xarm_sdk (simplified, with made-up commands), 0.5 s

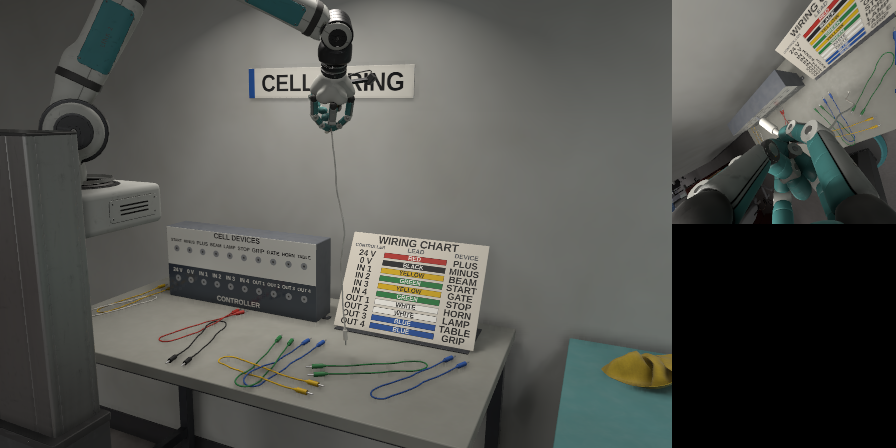R 561 -302 602, 47 27 -84, -88 18 -43, 17, tips 0 29 98, 5 -4 143, -7 -11 122, -6 4 143, -26 -8 109. Base. Camera -705 -906 643, 89 41 -20, 42 -91 1
arm.set_servo_cartesian([561.2, -302.5, 601.9, -152.7, 19.0, -91.9])
arm.set_gripper_position(89)
arm.move_thumb(0.0, 28.5, 98.4)
arm.move_index(5.0, -3.6, 142.5)
arm.move_middle(-7.2, -10.9, 121.7)
arm.move_ring(-5.9, 4.1, 143.0)
arm.move_little(-25.6, -8.3, 108.5)
base.move(0.0, 0.0, 0.0)

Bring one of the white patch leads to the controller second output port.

arm.set_servo_cartesian([546.6, -308.9, 540.0, -153.5, 18.0, -95.4])
arm.set_gripper_position(78)
arm.move_thumb(0.0, 27.6, 99.9)
arm.move_index(-1.7, 0.3, 137.8)
arm.move_middle(-9.3, -13.1, 118.3)
arm.move_ring(1.1, -1.7, 137.3)
arm.move_little(-25.7, -8.3, 108.5)
